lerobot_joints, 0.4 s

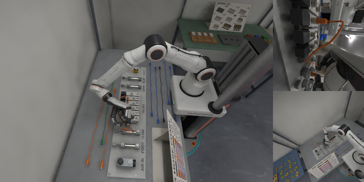R joints -10 58 79 1 122 101, 507 287 81, -18 83 -53, -98 -18 5, 6, tips 22 46 154, 25 84 158, 9 63 90, -14 61 81, -31 59 73. Torso joints 558. Base. Camera 460 617 903, -2 -60 -80, -100 -5 6
{"j1.pos": -9.8, "j2.pos": 57.6, "j3.pos": 79.1, "j4.pos": 1.0, "j5.pos": 121.8, "j6.pos": 101.2, "grip.pos": 4, "thumb_x.pos": 22.4, "thumb_y.pos": 46.5, "thumb_z.pos": 154.4, "index_x.pos": 25.3, "index_y.pos": 84.4, "index_z.pos": 158.4, "middle_x.pos": 9.3, "middle_y.pos": 63.0, "middle_z.pos": 90.4, "ring_x.pos": -14.2, "ring_y.pos": 60.6, "ring_z.pos": 80.8, "little_x.pos": -31.4, "little_y.pos": 59.0, "little_z.pos": 73.2, "t1.pos": 558.0, "forward.pos": 0.0, "left.pos": 0.0, "turn_left.pos": 0.0}

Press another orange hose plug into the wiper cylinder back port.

{"j1.pos": -8.2, "j2.pos": 55.7, "j3.pos": 79.4, "j4.pos": -2.2, "j5.pos": 125.2, "j6.pos": 99.5, "grip.pos": 7, "thumb_x.pos": 23.4, "thumb_y.pos": 44.7, "thumb_z.pos": 154.4, "index_x.pos": 24.8, "index_y.pos": 88.2, "index_z.pos": 156.5, "middle_x.pos": 9.3, "middle_y.pos": 61.9, "middle_z.pos": 104.3, "ring_x.pos": -14.1, "ring_y.pos": 56.5, "ring_z.pos": 92.0, "little_x.pos": -30.0, "little_y.pos": 55.8, "little_z.pos": 83.1, "t1.pos": 558.0, "forward.pos": -0.1, "left.pos": 0.0, "turn_left.pos": 0.0}
